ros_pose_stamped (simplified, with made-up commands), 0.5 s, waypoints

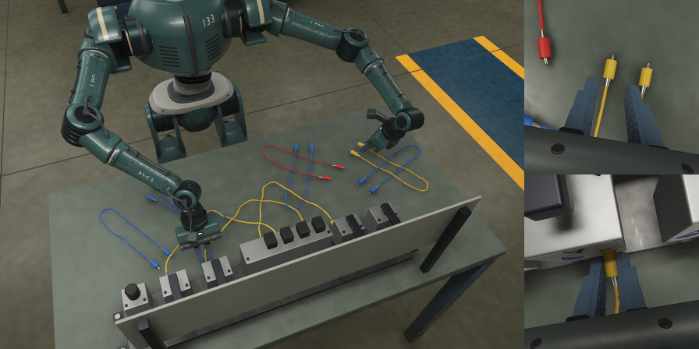R 633 -123 54, 50 1 -87, 2 -100 0, 12. L 408 482 67, -43 -25 -87, -52 86 1, 28. Base. Camera 1151 -148 1056, -59 21 -78, 34 94 0
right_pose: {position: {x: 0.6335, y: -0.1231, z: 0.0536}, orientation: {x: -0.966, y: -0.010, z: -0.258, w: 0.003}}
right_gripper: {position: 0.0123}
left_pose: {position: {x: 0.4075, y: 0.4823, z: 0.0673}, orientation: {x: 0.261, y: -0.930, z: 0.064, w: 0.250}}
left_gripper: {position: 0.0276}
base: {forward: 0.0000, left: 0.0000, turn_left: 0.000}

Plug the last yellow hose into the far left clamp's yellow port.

right_pose: {position: {x: 0.6247, y: -0.1235, z: 0.0649}, orientation: {x: -0.966, y: -0.010, z: -0.258, w: 0.003}}
right_gripper: {position: 0.0283}
left_pose: {position: {x: 0.3898, y: 0.4689, z: 0.0214}, orientation: {x: 0.252, y: -0.932, z: 0.064, w: 0.254}}
base: {forward: -0.0002, left: 0.0000, turn_left: 0.000}
